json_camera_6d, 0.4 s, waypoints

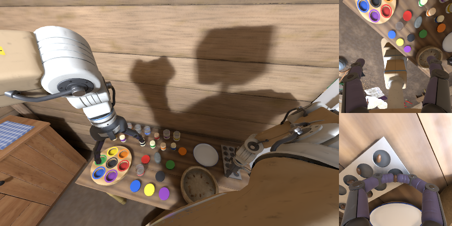R 367 368 698, 0 74 67, -76 43 -48, 2, tips 0 -10 130, 0 9 130. L -167 126 391, 0 74 67, 85 -35 39, 126, tips 0 75 146, 0 -74 147. Base. Head -32 42. Camera 752, 0 -74 -67
{"right": {"position": [0.367, 0.368, 0.698], "rotation": [0.646, 0.515, -0.564, -0.764, 0.433, -0.479], "gripper": 0.002, "thumb": [0.000, -0.010, 0.130], "index": [0.000, 0.009, 0.130]}, "left": {"position": [-0.167, 0.126, 0.391], "rotation": [-0.528, -0.568, 0.631, 0.849, -0.354, 0.392], "gripper": 0.126, "thumb": [0.000, 0.075, 0.146], "index": [0.000, -0.074, 0.147]}, "base": [0.000, 0.000, 0.000], "head": [-0.557, 0.732]}

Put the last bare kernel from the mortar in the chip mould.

{"right": {"position": [0.367, 0.367, 0.698], "rotation": [0.646, 0.514, -0.564, -0.764, 0.433, -0.479], "gripper": 0.010, "thumb": [0.000, -0.015, 0.130], "index": [0.000, 0.014, 0.131]}, "left": {"position": [-0.167, 0.126, 0.391], "rotation": [-0.528, -0.568, 0.631, 0.849, -0.354, 0.392], "gripper": 0.126, "thumb": [0.000, 0.075, 0.146], "index": [0.000, -0.074, 0.147]}, "base": [0.000, 0.000, 0.000], "head": [-0.557, 0.732]}
